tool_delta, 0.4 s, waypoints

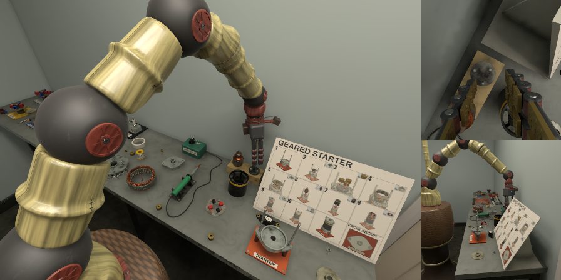R 208 564 648, 17 98 -4, 1 -4 -100, 41. Base. Camera 710, 1 60 80, 100 -2 0

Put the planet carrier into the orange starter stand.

R496498523501500500500 B500500500
